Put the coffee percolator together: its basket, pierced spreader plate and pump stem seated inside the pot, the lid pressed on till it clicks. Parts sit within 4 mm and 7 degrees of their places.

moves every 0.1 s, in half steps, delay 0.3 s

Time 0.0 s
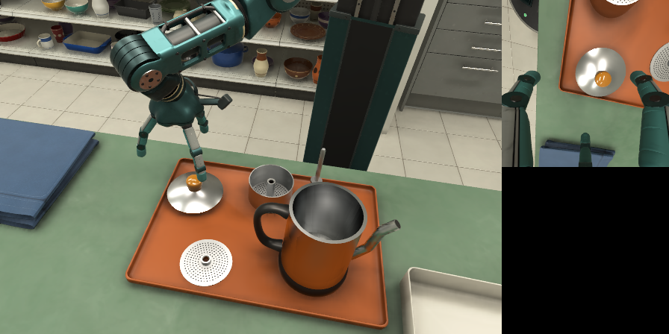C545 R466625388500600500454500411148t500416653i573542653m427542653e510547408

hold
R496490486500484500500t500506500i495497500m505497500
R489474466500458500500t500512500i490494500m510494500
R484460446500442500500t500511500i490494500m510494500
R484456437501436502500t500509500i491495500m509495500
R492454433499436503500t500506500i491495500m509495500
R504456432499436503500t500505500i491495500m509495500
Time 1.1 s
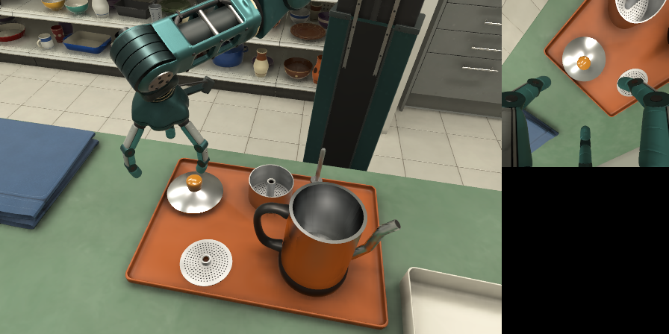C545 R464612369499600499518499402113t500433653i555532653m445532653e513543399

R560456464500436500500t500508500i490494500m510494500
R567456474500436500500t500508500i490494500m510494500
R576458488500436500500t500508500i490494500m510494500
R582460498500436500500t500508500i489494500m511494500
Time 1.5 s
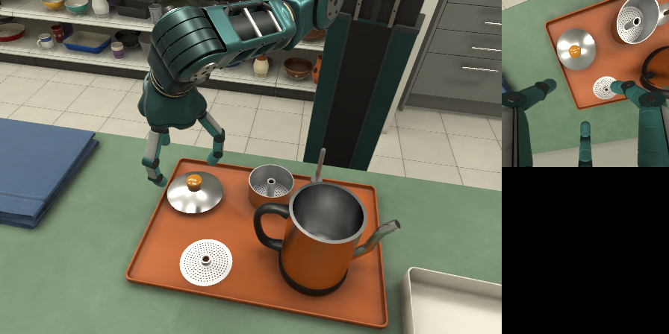C545 R472603358498600499560500420090t500442653i544525653m456526653e523549396

R590466510500434500500t500511500i489494500m511494500
R594474519500434500500t500512500i489493500m511493500
R596484529500436500500t500512500i489493500m511493500
R597494535499436498500t500513499i493496499m510494499
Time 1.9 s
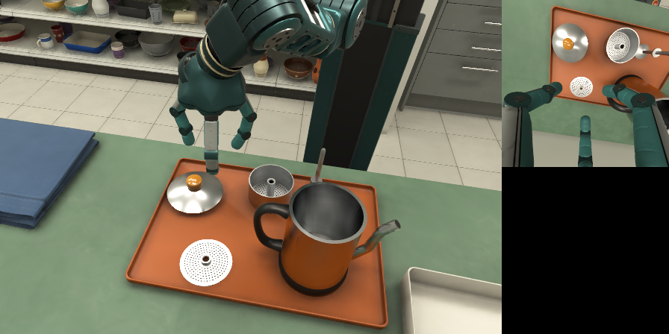C545 R489594356498600499590501456065t500452653i532519653m468519653e535560401

R598504541501436497500t500513499i494497499m506497499
R595514545501436497500t500513500i496498500m503498500
R590522543501436497500t500501499i498499499m502499499
R584526539501436497500t500507497i487493495m512493495
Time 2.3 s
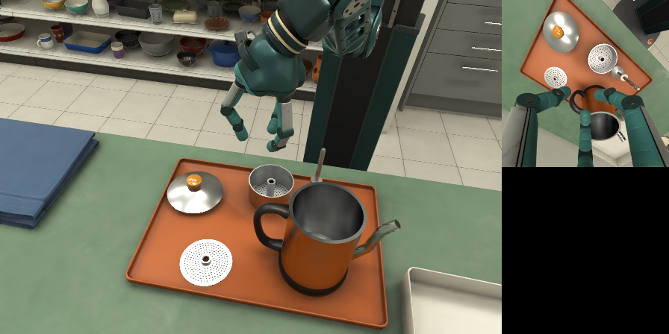C545 R509591362499600497600501502036t500467653i521512653m480511653e548570412

R574526532502436499500t500503500i499499500m501500500
R564524524503436501500t500502501
R543516513502452499500t500501502
R518508505502478499500t500504499i496497498m504497498
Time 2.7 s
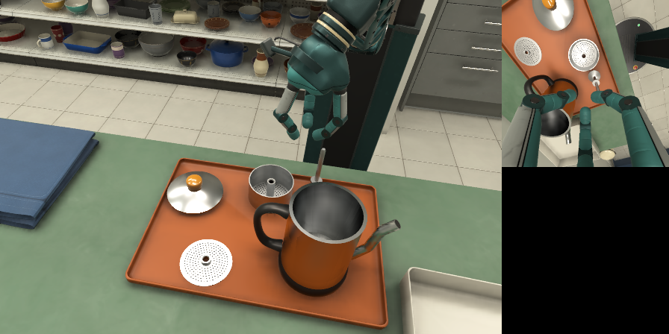C545 R527596371500600498589501546020t500476651i514508650m487508650e558577428

R503502501t500512494i484491491m516491491
Rt500501500i502501500m499501500
hold
Ri510506505m490506505
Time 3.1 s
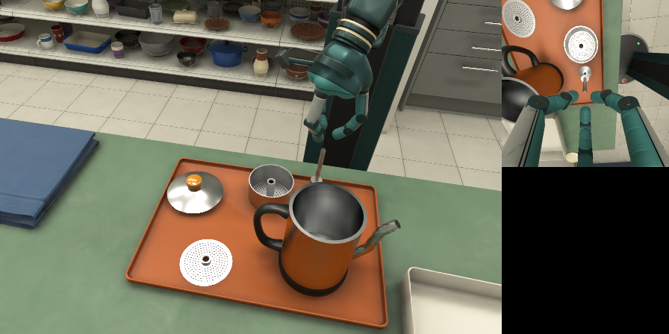C545 R535599374499600500573500569019t500480652i514508651m486508651e562579438

hold
hold
R499504498
R501522497
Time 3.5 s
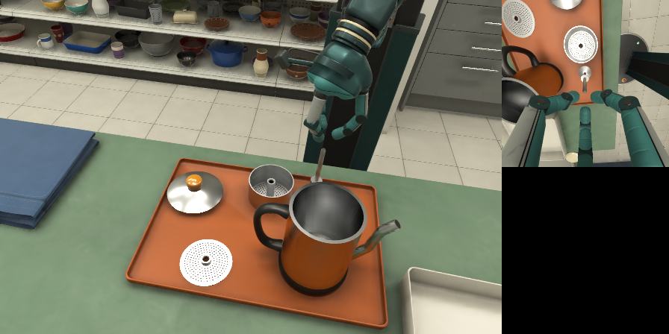C545 R535599374500600500573500569022t500480652i517510652m484509652e562579438

R504542498
R504554498
R502554499t500502500i498499500m502499500
R502546499t500505500i496498500m504498500
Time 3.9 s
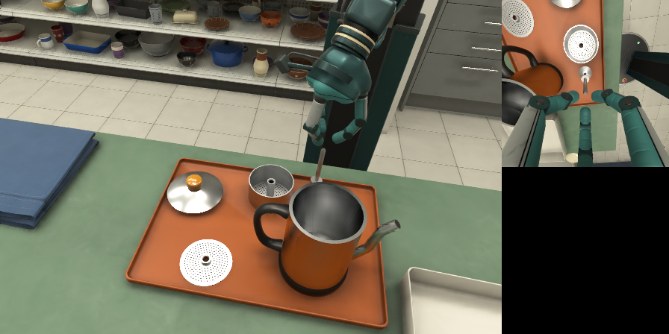C545 R535602373500600500573500568024t500480652i517510652m483510652e562579439

R500532500i496497500
R500516500t500505500i495497500m504497500
R500506500t500505500i495497500m504497500
Ri495497500m504497500
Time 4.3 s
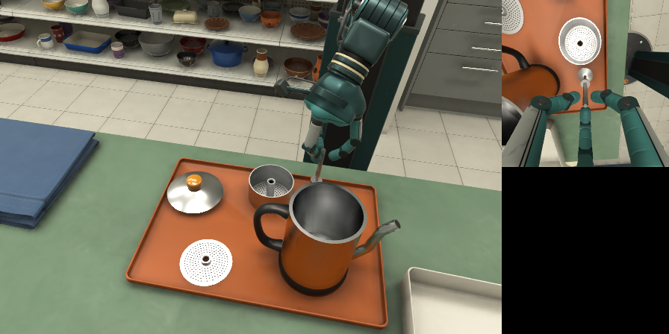C545 R536612373500600500573500568019t500483652i515509653m485509653e563579444

Rt500505500i495497500m505497500
Rt500505500i495497500m505497500
Rt500501500i498499499m501499499
Rt500503498i494496496m505497497
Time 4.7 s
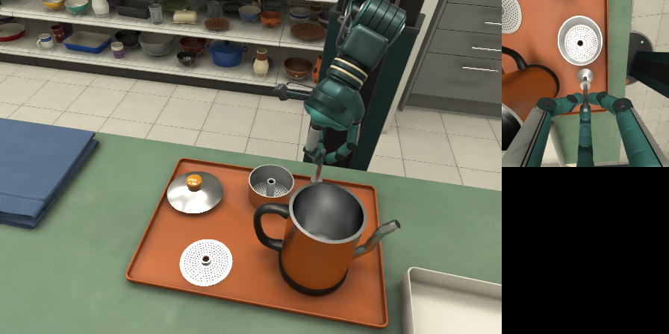C545 R535613373500600500573500568008t500488652i510506653m489506653e564580445

Rt500505496i491495494m508496495
R500496500i492495495
R498476496m507496496
R495450494498502501500i493496496
R489428490496502502500
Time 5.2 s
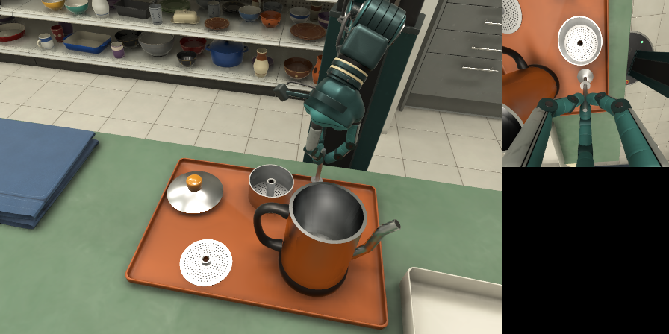C545 R535613373500600500573500568005t500489652i509505653m491505653e564580445

R480412485497502503500
R469404479
R460400474500500504500
R453400469498500505500
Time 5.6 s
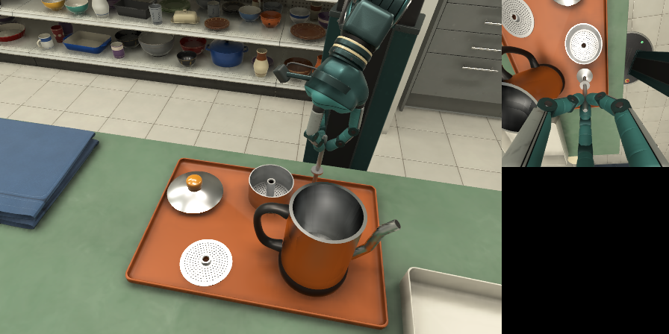C545 R534602372499600498574502568005t500489652i509505653m491505652e562579440

R452406462498500505500
R456414452500498504500
R466426445500496504500
R486444436501494502500
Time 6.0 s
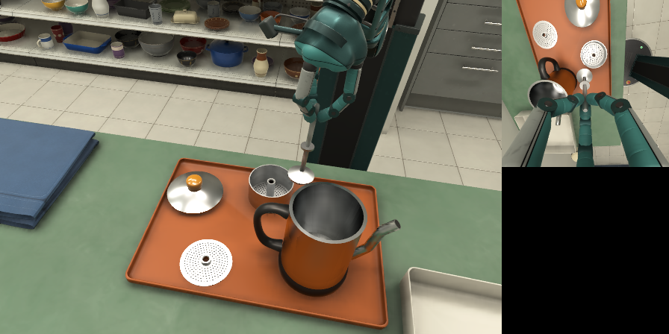C545 R525581366496600497574505567005t500489652i509505653m491505652e556576423

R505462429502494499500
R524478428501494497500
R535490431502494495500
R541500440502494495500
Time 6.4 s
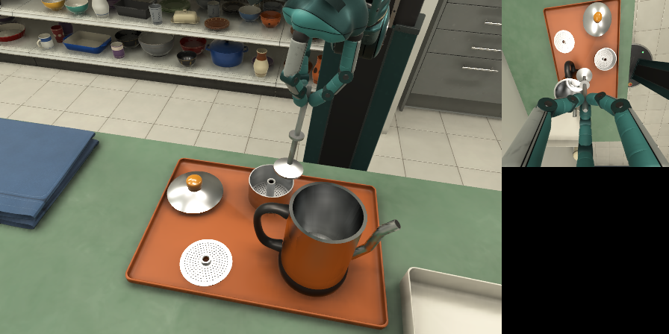C545 R520567354494600497572506570005t500489652i509505653m491505652e549567405

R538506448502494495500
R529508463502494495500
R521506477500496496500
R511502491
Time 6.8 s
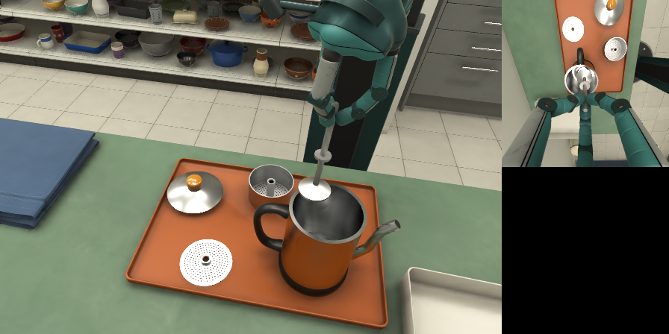C545 R527566340497600499569502573005t500489652i509505653m491505652e550560395

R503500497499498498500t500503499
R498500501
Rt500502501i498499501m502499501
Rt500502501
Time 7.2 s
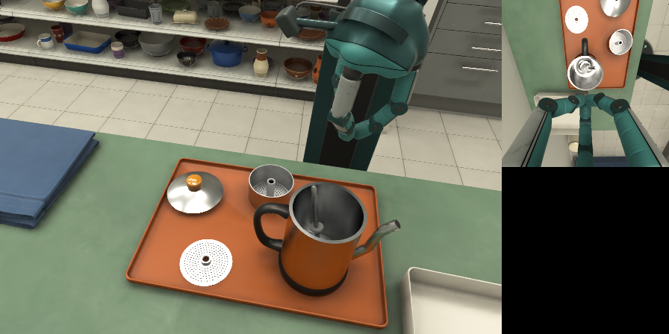C545 R531567336500600500567500574000t500491651i507504651m493504651e552558392

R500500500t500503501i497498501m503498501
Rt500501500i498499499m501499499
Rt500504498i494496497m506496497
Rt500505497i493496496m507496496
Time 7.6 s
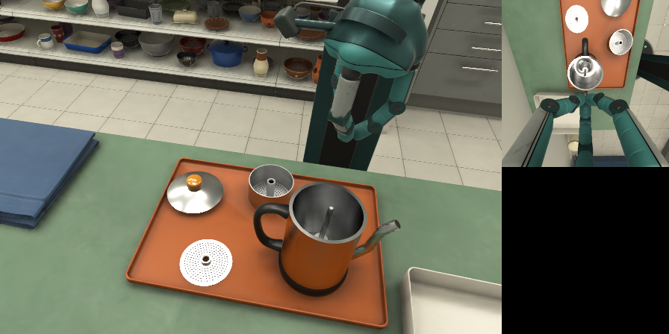C545 R531567336500600500566500575000t500491653i507504653m493504653e552558392

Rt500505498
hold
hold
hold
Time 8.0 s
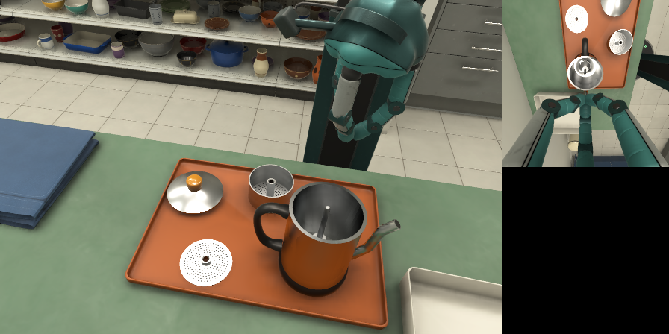C545 R531567336500600500566500575000t500492653i506504653m493504653e552558392

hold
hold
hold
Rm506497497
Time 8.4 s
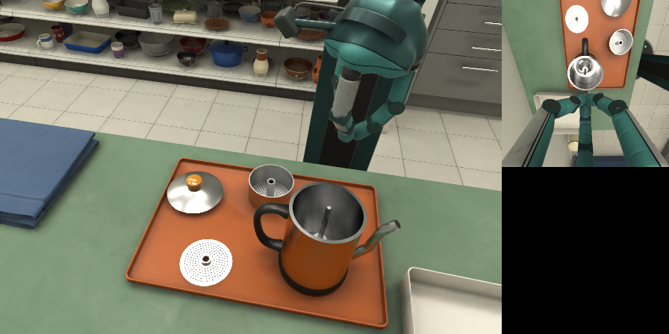C545 R531567336500600500566500575000t500492653i506504653m493504653e552558392

R500502500
R500512500e500512500
R500528500e500528500
R500542500i494497497e500542500
R500546500e500546500
R500540500e499542498
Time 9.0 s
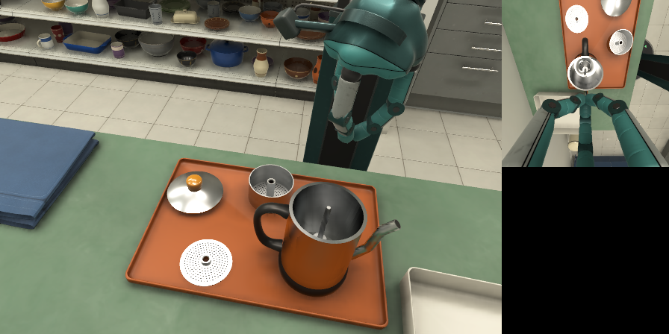C545 R531568336500600500566500575000t500492653i506504653m493504653e552559392

R500526500e499528498
hold
Rm505497497
hold
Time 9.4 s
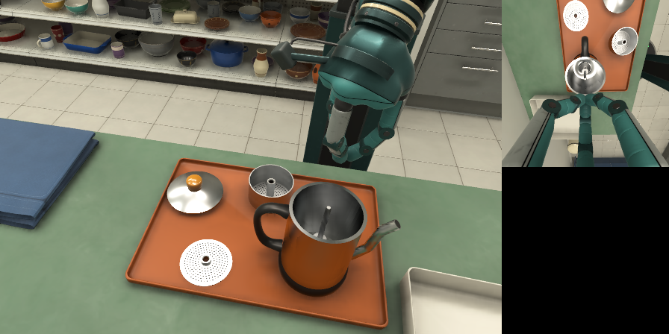C545 R531577336500600500566500575000t500492653i507504653m493504653e552568392

hold
hold
R501508517500502500500t500503498i495497497m504497497
R505518535500504500500t500497499i501501498m499501498
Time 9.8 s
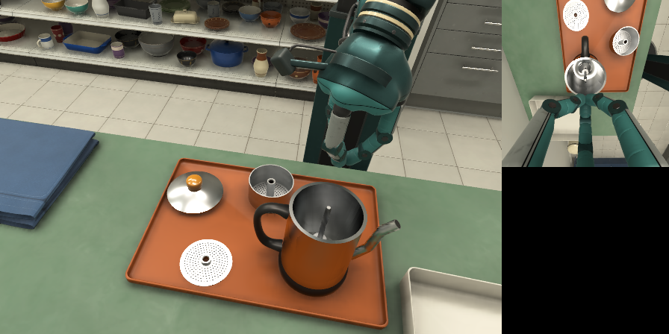C545 R531578336500600500566500575000t500492653i507504653m493504653e552570392

R504526547500506500500t500490499i509505499m491505499
R503532549500506500500t500487500i513507500m488507500
R496536548500506500500
R490540546502506499500
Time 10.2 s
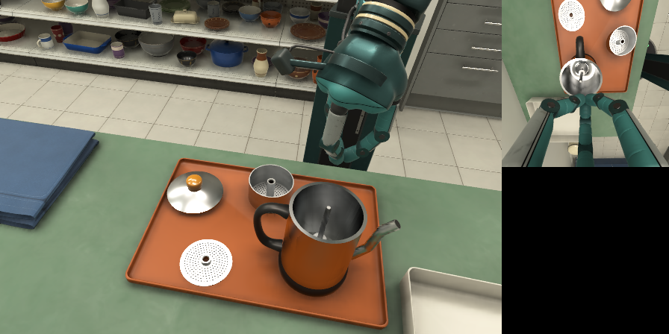C545 R531581340500600500568500574001t500490652i507504652m492504652e552572395

R483542545502506499500i502501500
R479542547500506500500
R478542547500506500500m501500500
R474544549
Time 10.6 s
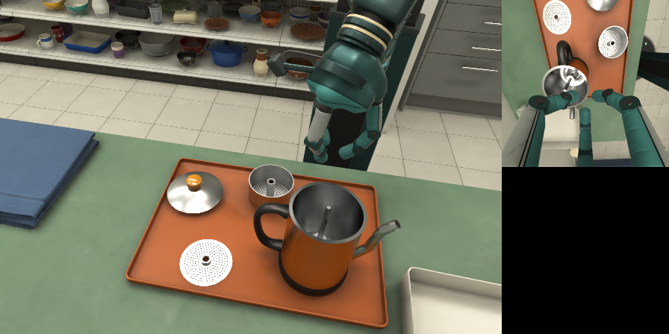C545 R530588350500600500571500570027t500479653i519511653m481511653e553579405

R472544550502504499500
R471546548502506499500
R472548546500508500500
R473552543500508500500
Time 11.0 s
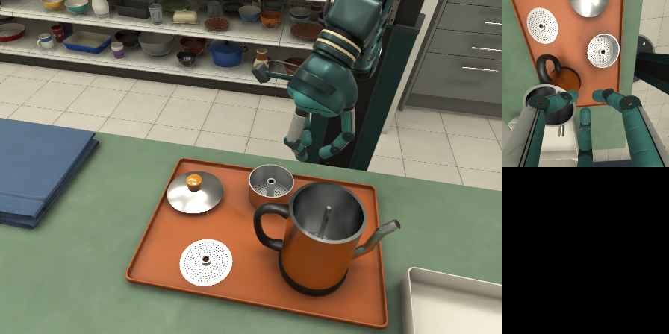C545 R525597360501600500573500568026t500478653i519511653m481511653e554584416

R474554540500508500500
R474556536501508502500
R478558530501508502500
R482558523501510502500
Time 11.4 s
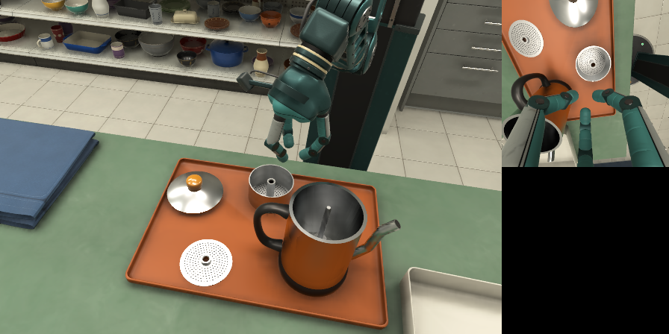C545 R519608370501600500577499564026t500478653i519511653m482511653e555588428

R483552516498508501500
R486546513498508501500
R491534509
R493522503501504502500
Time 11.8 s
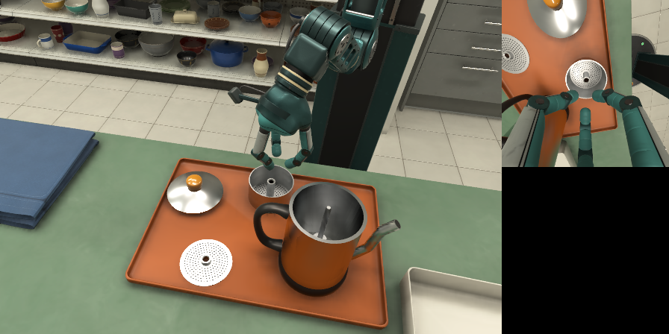C545 R515620376501600501581499559026t500478653i519511653m482511653e558590437

R496512502
hold
hold
hold
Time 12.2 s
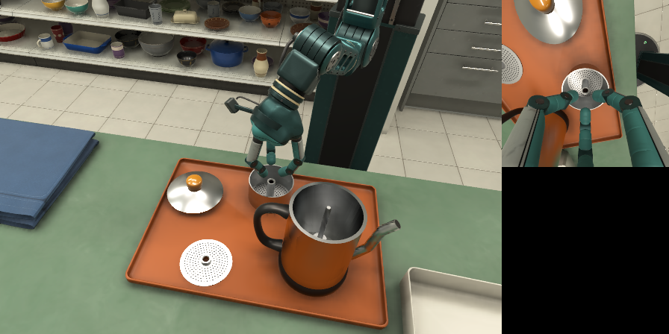C545 R513626377500600500583500556026t500478653i519511653m482511653e560590440

hold
R500514500498500501500
R502530499
R502540499
R502538499t500503500i497498500m503499500
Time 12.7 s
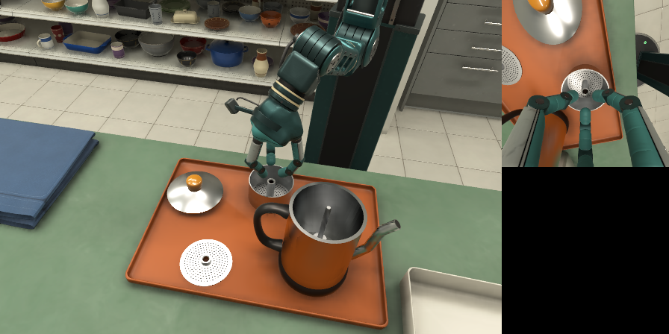C545 R513626377500600500583500556026t500478653i519511653m482511653e560590440

R500532500t500505500i495497500m504497500
R500522500t500505500
R500512500t500505500i495497500m505497500
Rt500505500i495497500m505497500
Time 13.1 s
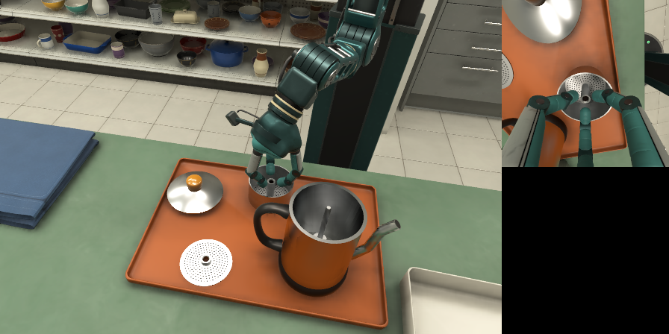C545 R513634377500600500583500556024t500480653i518510653m483510653e561590442

Rt500505500i495497500m505497500
Rt500502499i496498498m503498498
Rt500505497i492496495m507496496
Rt500509495i488493492m511494493
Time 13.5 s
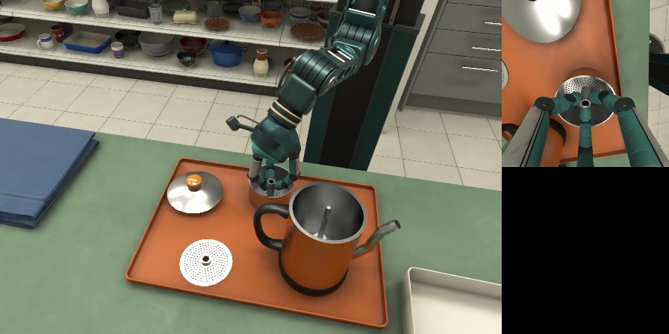C545 R513636377500600499583500556014t500485653i513508654m487508653e561590443

hold
hold
R502470499
R504440498
R506414493500498500500
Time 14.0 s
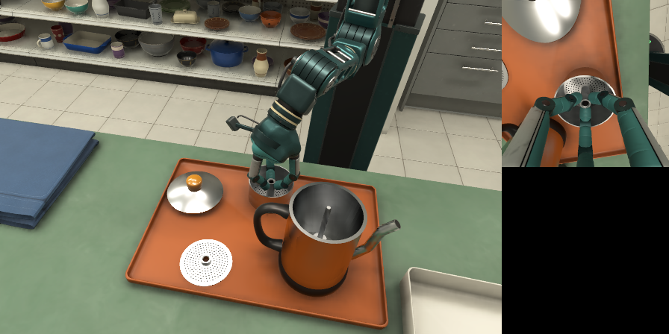C545 R513637377500600500583500556012t500486653i512507653m488507652e562590443

R507402490500496500500
R510392482500494500500
R513390476502494499500
R517394464502494499500
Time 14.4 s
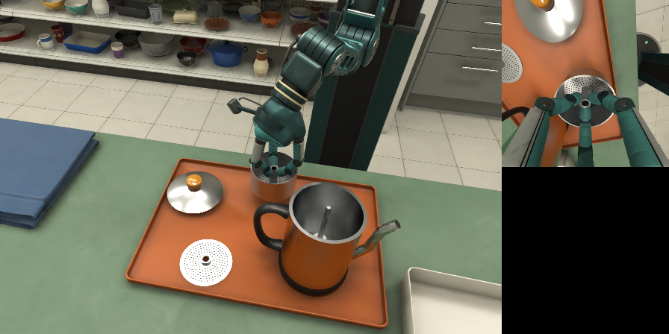C545 R514623376500600499583501556012t500486653i512507653m488507652e560590441

R522400451502492499500
R529412434502492499500
R533428419499492498500
R537452406499492498500
